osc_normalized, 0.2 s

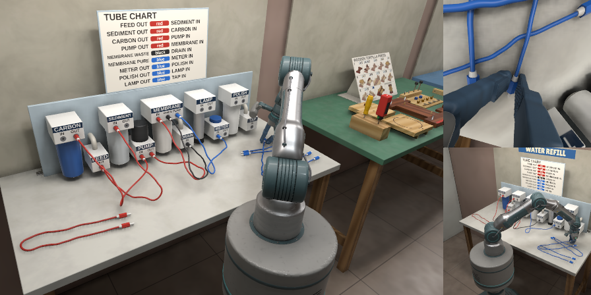R 646 -290 13, 24 21 -95, 53 79 30, 12. Base. Camera -648 506 796, 80 -35 -49, -37 -93 6

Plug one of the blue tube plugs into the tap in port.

[-0.003, -0.001, 0.040, -0.006, 0.002, 0.008, 0.82, 0.000, 0.000, 0.000]
